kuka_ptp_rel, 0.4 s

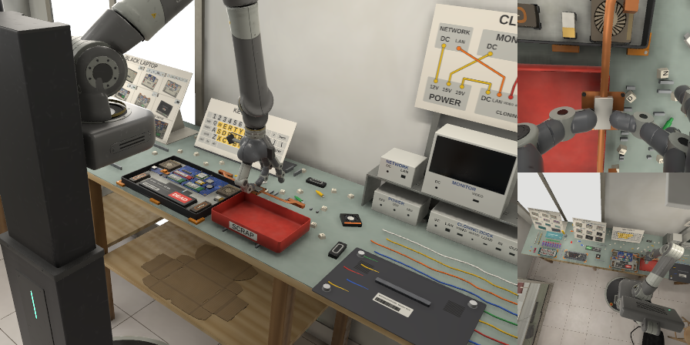R joints 20 47 0 121 11 9 -33, 487 -148 80, 8 0 -100, 100 -3 8, 13, tips 0 -20 159, 30 94 176, 0 17 162, -30 94 177. Torso joints 909. Base. Camera -566 -876 768, 74 50 -45, 59 -81 6

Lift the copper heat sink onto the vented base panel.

PTP_REL {A1 12.98, A2 1.53, A3 1.41, A4 -5.23, A5 -5.97, A6 4.64, A7 -8.40}
GRIP(0.0)
